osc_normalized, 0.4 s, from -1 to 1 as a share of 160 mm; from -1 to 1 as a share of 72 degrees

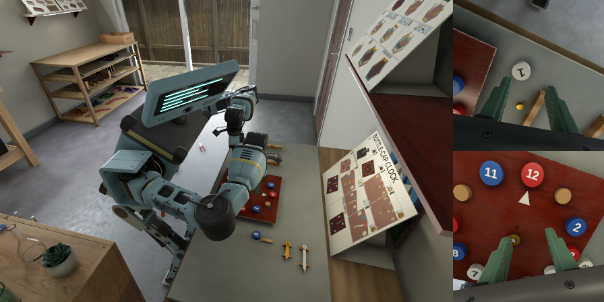R 457 -75 943, 0 -1 -100, 46 -89 1, 46. L 331 138 927, -1 1 -100, -18 98 1, 46. Base. Camera 526 -755 1606, -21 78 -59, 97 24 -3

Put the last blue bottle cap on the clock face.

[0.138, -0.637, -0.047, -0.001, 0.000, -0.196, 0.17, -0.010, -0.064, -0.050, 0.003, 0.000, 0.004, 0.16, 0.000, 0.000, 0.000]
